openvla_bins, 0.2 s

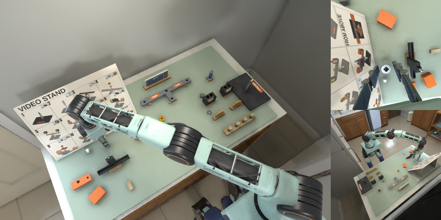R -272 127 939, 0 47 88, 60 70 -38, 48. Base. Camera 987, 0 -47 -88

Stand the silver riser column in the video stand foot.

128 128 128 128 128 128 15 128 128 128
